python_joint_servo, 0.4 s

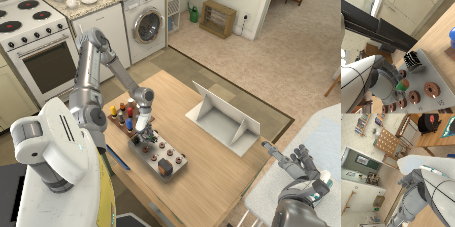R joints 59 44 -12 105 -105 70 -69, 616 -39 604, 5 99 -10, 89 -9 -44, 104, tips 9 -10 133, 25 112 135, 7 113 135, -11 113 131. L joints 35 103 -95 114 -38 39 5, 301 411 103, 38 -23 -89, 70 70 12, 21, tips 15 -30 134, 26 -68 136, 7 -66 135, -11 -47 60. Torso joints 811. Camera 250 -283 1116, 15 63 -76, 98 -22 1
right.servo_j([1.035, 0.763, -0.204, 1.831, -1.824, 1.217, -1.208])
right.gripper.move(0.104)
right.move_thumb(0.009, -0.010, 0.133)
right.move_index(0.025, 0.112, 0.135)
right.move_middle(0.007, 0.113, 0.135)
right.move_ring(-0.011, 0.113, 0.131)
left.servo_j([0.619, 1.793, -1.653, 1.996, -0.660, 0.685, 0.087])
left.gripper.move(0.021)
left.move_thumb(0.015, -0.030, 0.134)
left.move_index(0.026, -0.068, 0.136)
left.move_middle(0.007, -0.066, 0.135)
left.move_ring(-0.011, -0.047, 0.060)
torso.move(0.811)

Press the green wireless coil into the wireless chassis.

left.servo_j([0.627, 1.812, -1.644, 2.008, -0.661, 0.704, 0.099])
left.gripper.move(0.006)
left.move_thumb(0.015, -0.042, 0.131)
left.move_index(0.024, -0.060, 0.133)
left.move_middle(0.006, -0.060, 0.133)
